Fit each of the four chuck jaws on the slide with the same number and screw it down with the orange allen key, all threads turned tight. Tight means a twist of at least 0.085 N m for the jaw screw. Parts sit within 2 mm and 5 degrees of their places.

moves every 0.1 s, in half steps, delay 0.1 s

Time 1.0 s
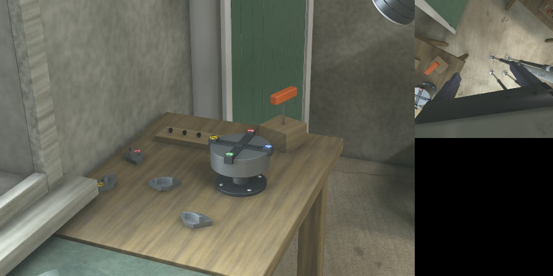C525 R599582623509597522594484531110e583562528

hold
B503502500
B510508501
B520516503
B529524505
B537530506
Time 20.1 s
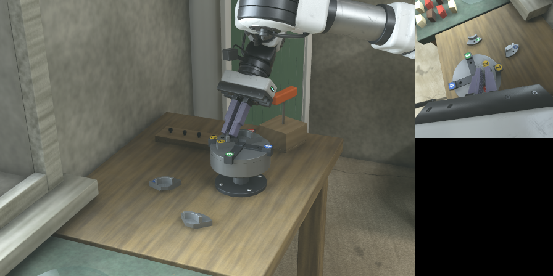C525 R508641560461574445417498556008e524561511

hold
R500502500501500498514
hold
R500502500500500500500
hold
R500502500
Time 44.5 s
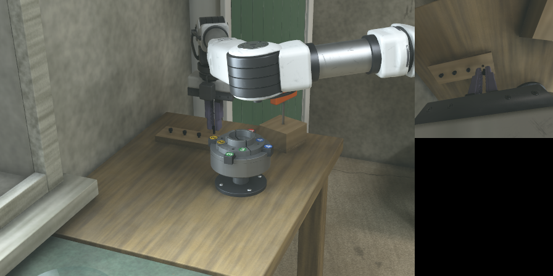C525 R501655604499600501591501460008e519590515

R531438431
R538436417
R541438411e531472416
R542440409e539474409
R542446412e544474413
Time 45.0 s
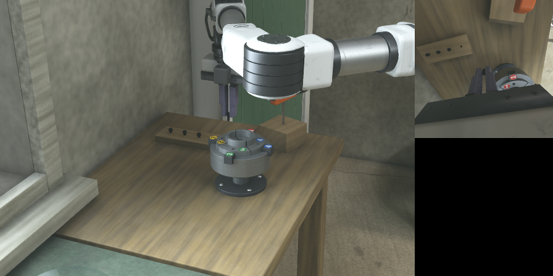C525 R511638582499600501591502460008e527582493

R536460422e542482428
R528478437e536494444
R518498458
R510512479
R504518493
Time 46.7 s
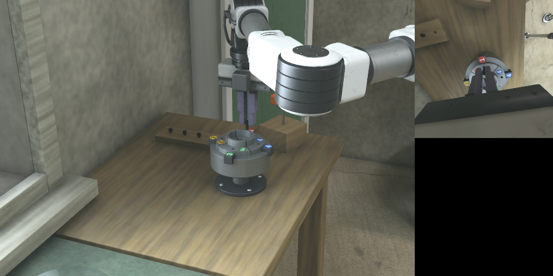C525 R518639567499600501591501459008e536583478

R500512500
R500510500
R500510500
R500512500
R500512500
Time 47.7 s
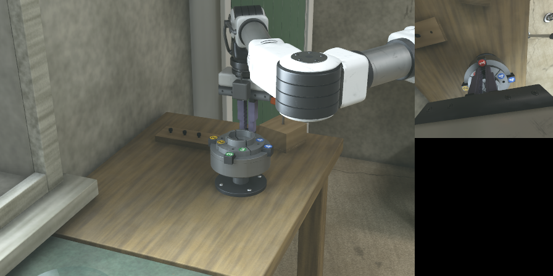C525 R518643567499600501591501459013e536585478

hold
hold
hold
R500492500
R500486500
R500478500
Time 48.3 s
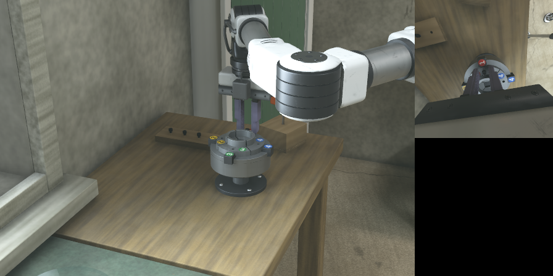C525 R518641567499600501591501459021e536584478

R500472500499498502500
R496472505499490502500
R493478515500478500500
R480490533500462500500
R464504554500444500500
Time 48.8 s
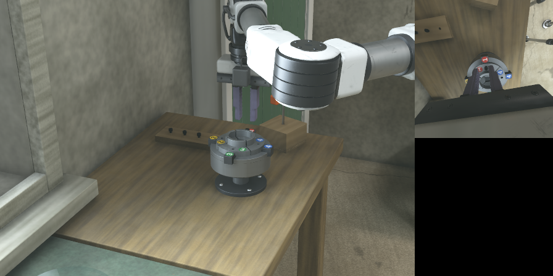C525 R516636571499600500597501475021e533580482

R451524574500426500500
R445540587500412500500e454522587
R441546592502404501500e457528595
R440550594502402501500
R440552594502402501500
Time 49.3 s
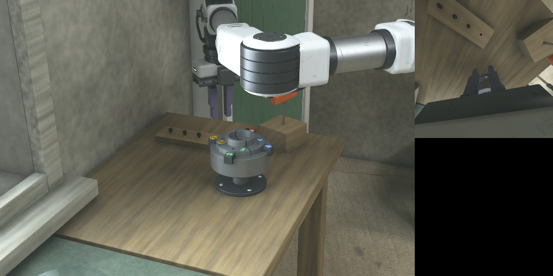C525 R501645593500600500585500553021e522584505

R442552588500406503500
R454548568500424503500
R469542548502448501500
R485532524502472501500
R495520509
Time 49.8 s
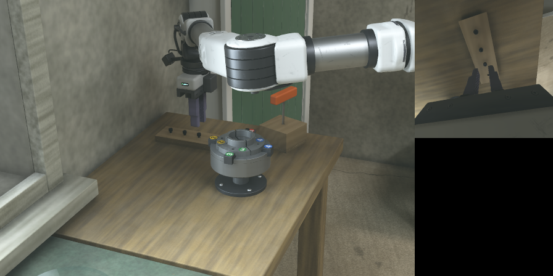C525 R490657609500600500541500591021e518590523

R499510502
R500506500
hold
hold
hold
R500510500
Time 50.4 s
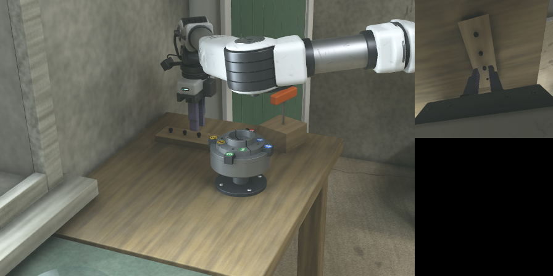C525 R490658609499600500540500592021e518591523

R499520502
R499522502
R500518500
R502514501
R502508501
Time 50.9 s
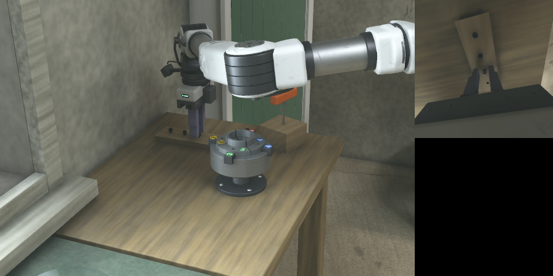C525 R490663609499600500540500592021e518594524

R500504500
hold
R500500500501500498478
hold
R500500500500500500500
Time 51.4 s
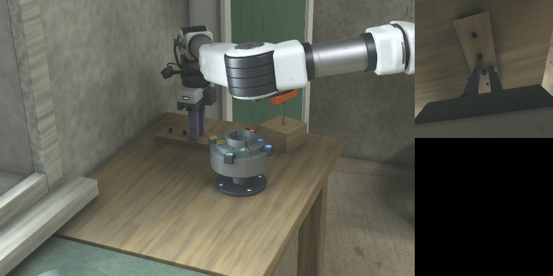C525 R490664609500600501540499592021e519594524

hold
hold
hold
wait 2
R500494500
R500486500
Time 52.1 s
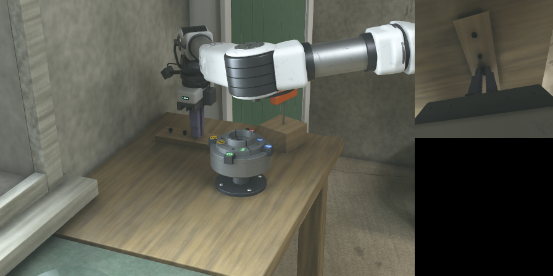C525 R490663609499600501540500592009e518594524

R500480500
R501474498
R502464489
R506454471
R516446442
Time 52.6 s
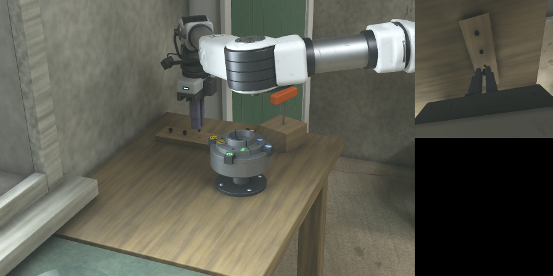C525 R491655607499600501540500592009e519589520

R523442416
R527440399
R529442393
R531444392e540478399
R528446395
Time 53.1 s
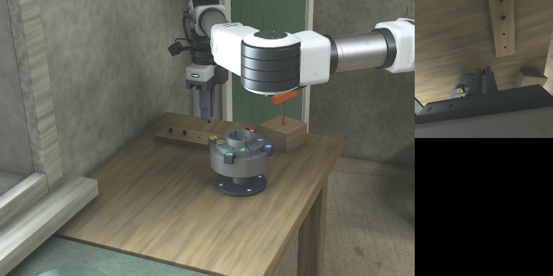C525 R498639581498600501540500592009e526581494

R526456403
R523472416
R515492444
R508510470
R504518490
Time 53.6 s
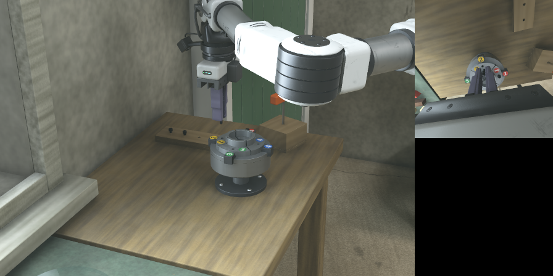C525 R504634562499600501540500591009e536579478

R500516497
R500510500
R500506500
hold
hold
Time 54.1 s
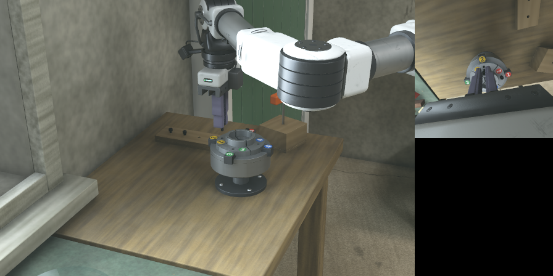C525 R504636562499600500540500592009e536580477

hold
R500502500
R500508500
R500512500
R500512500
R501510498
R501510498
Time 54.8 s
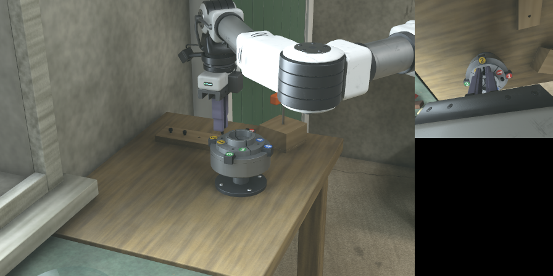C525 R504639562499600500540500591009e537581477

R500512500
R500512500
R500512500
R500512500
R500510500
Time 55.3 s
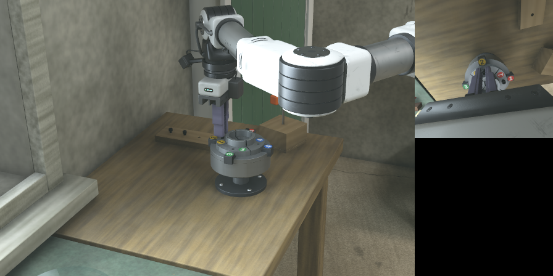C525 R504642562499600500540500592009e537583477

R500506500
R500502500
hold
hold
R500502500500500500513
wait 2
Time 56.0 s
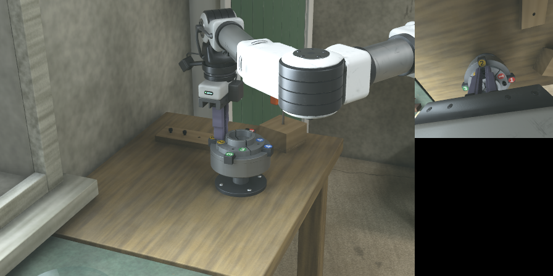C525 R504643562499600500540500592009e537583477

hold
hold
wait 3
R500494500
R500486500
R500478500
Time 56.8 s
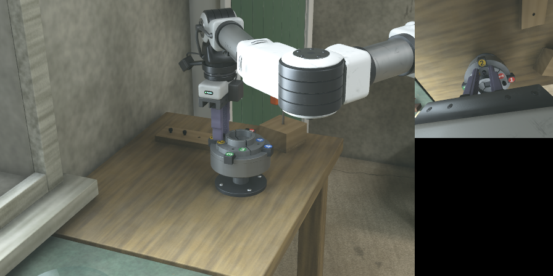C525 R504641562499600500540500592022e537582477

R499472502
R496472505500510500500
R494476513500522500500
R484492537500538500500
R475510563500554500500
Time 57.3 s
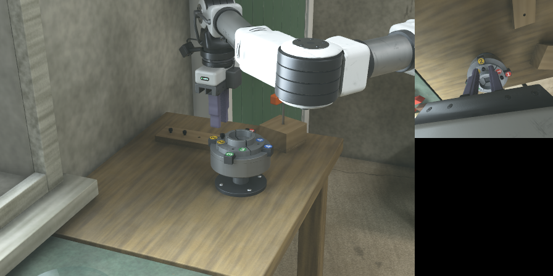C525 R502636566499600501554500584022e534579481

R464528588498574499500
R456540602500588500500e447528600
R454546611500596500500
R454548611500598500500
R454548611500598503500
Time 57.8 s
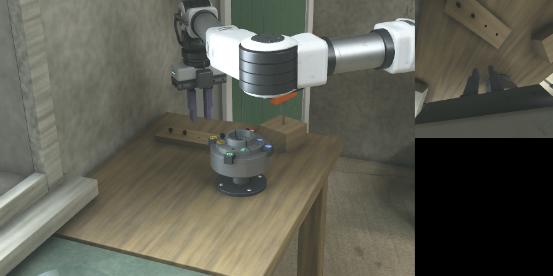C525 R490646592500600500598500519022e521585508

R455548607502594501500
R463544585502576501500
R474540560502554501500
R485530529500528503500
R494520510
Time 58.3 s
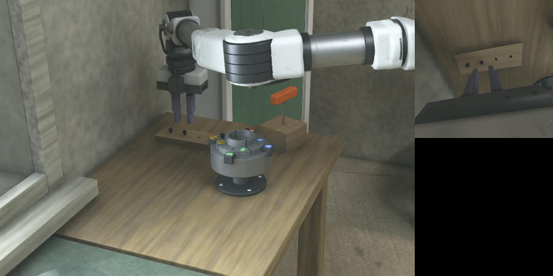C525 R482657612499600500592500460022e518590529

R499512502
R500506500
R500502500500500500500
hold
hold
R500510500
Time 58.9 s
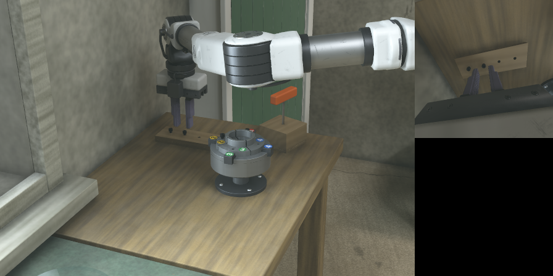C525 R482658612499600500592501460022e518591530

R500520500501500498500
R502522501
R500518500
R500514500
R500510500
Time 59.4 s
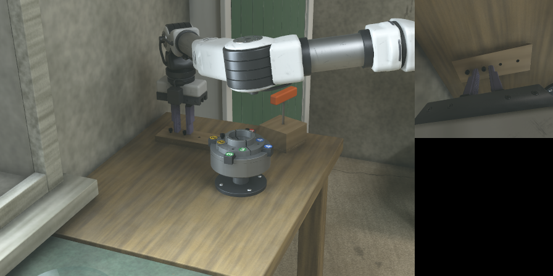C525 R482663612500600500592500460022e518593530

hold
hold
R500500500500500500478
hold
hold
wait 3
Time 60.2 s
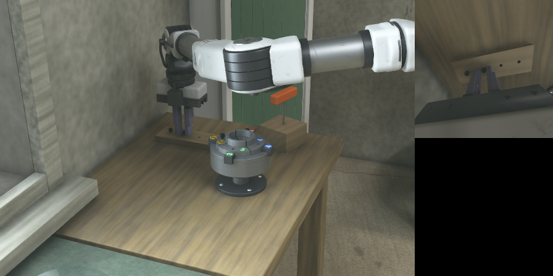C525 R482664612500600500592500460009e518594530

hold
hold
R500494500
R500486500
R500478500
R503474497
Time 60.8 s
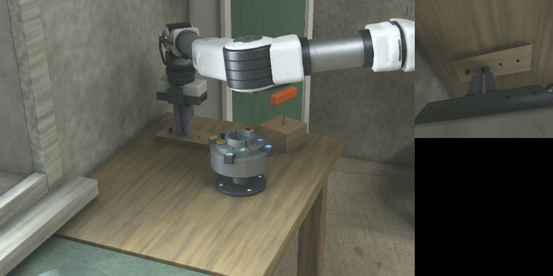C525 R482661612500600500592500460008e518592530

R506466487
R511456472
R521448442
R535448414e512482404
R541448398
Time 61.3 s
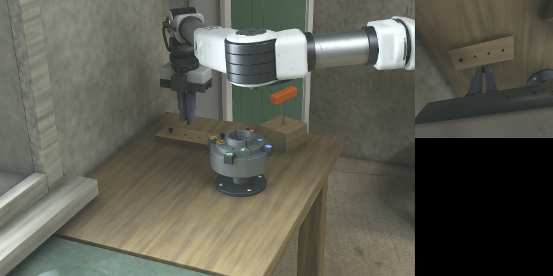C525 R487649601499600501592501460008e519587516

R544450392
R544450392
R545450393
R545454391
R545460391
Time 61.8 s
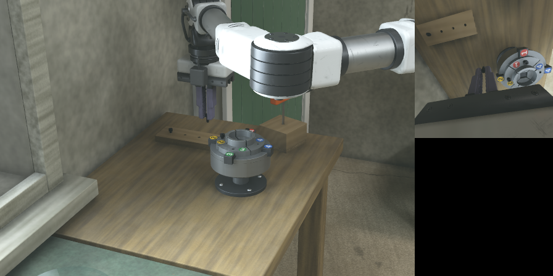C525 R499636572499600501592501460008e530580487

R546474389
R542488394
R533504420
R522514450e540518458
R510518477e517516483
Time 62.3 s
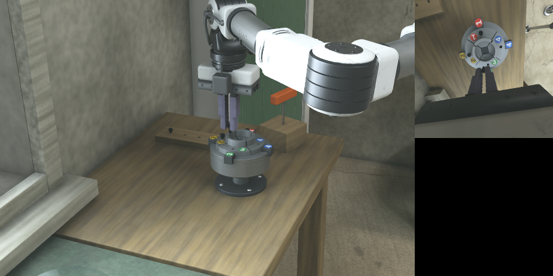C525 R509634549499600500592501460008e547579466

R502516491
R498510499
R500504500
R500502500
hold
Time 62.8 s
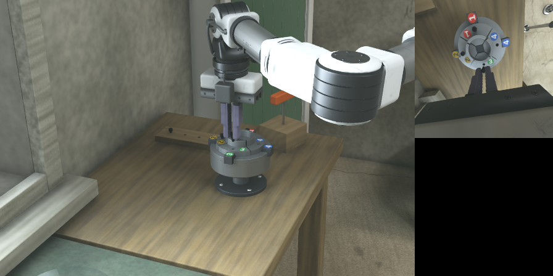C525 R509636548499600500592501460008e547581466

hold
R500502500
R500508500
R500512500
R500512500
R500510500
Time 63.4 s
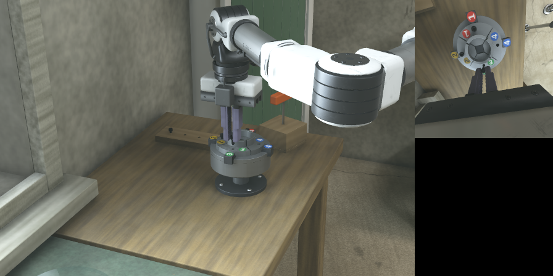C525 R509638548499600500592501460008e547582466

R500510500
R500512500
R500512500
R500512500
R500510500
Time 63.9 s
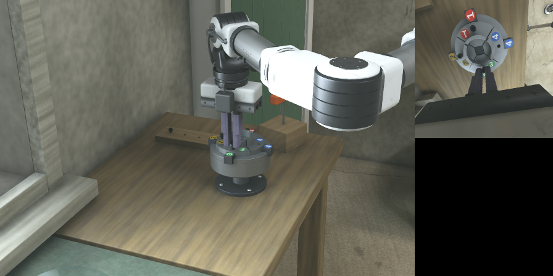C525 R509642548499600500592501460008e547583466

R501510498
R501508498
R500504500
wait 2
R500502500500500500513
hold
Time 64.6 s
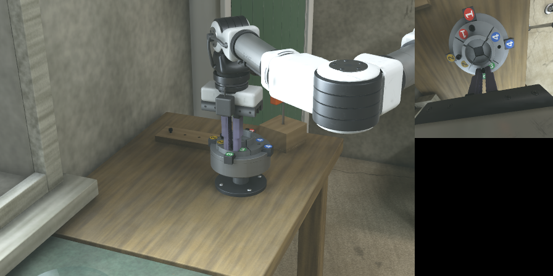C525 R509643548499600500592501460008e547584466

hold
hold
hold
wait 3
R500494500
R500486500
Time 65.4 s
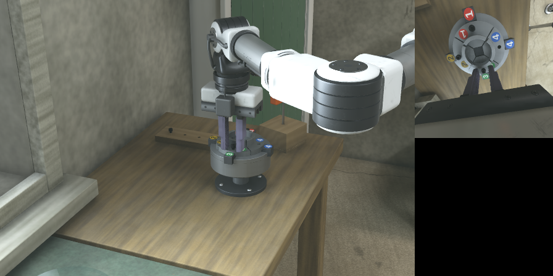C525 R509643548499600500592501460021e547584466

R500478500
R499472502
R495472509
R487478524
R474486551
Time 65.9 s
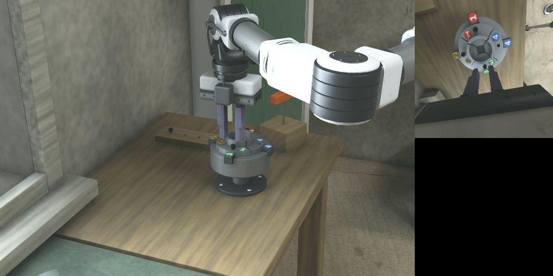C525 R508636550499600500592501460021e545580467

R463494576
R454504593
R450512600
R450520600
R450528600
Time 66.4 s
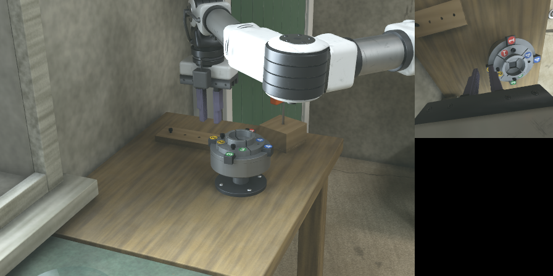C525 R496638574500600500592500460021e529580490

R452534598
R452538598e462526602
R452540598
R452540598500500503500
R452540598
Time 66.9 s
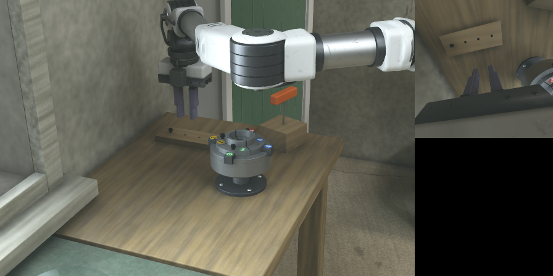C525 R482647600500600500592500460021e519585518

R454540593
R463538573
R475536550
R486528525
R493520508
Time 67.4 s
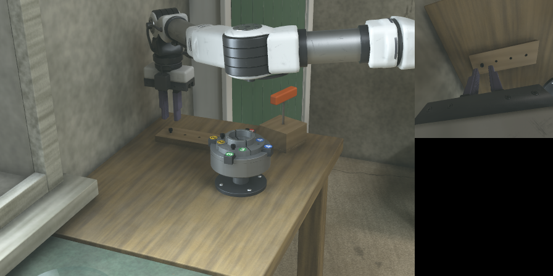C525 R474657617500600500592500460021e518590538

R497512500
R500506500
R500502500
hold
hold
R502510501
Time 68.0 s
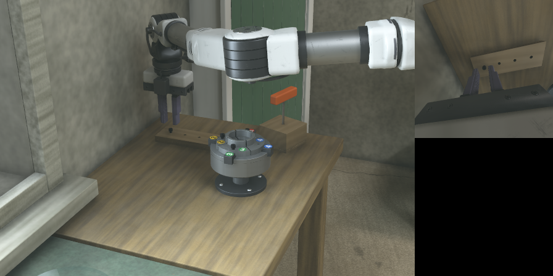C525 R474658617499600500592501460021e518591539

R503520503
R502524501501500498500
R499520502
R500514500
hold
